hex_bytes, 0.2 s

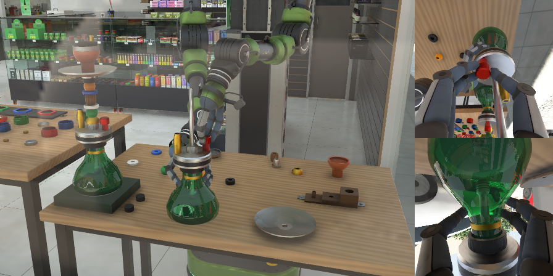R -46 475 1081, 21 46 -86, 97 -1 23, 61, tips 0 -37 145, 12 46 147, -12 36 146. L -5 351 1085, -17 98 8, -45 -1 -89, 18, tips 0 18 145, 12 -17 146, -12 -16 147. Base. Camera 1277, 0 31 95, 100 0 0

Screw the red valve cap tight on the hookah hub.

800800800800800800A368008008008008008008008008007FA7F78017E980379CF798008AA83A80078A82E80078E828800800800
